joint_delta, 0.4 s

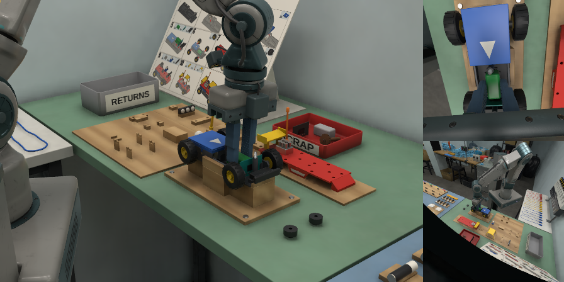R joints 32 34 -58 119 37 51 35, 141 -406 71, -1 5 -100, 53 -85 -5, 21. Torso joints 433. Base. Camera -752 -260 476, 92 -10 -39, -11 -99 -1

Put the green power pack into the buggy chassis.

R489486498522510463493479 B500500500
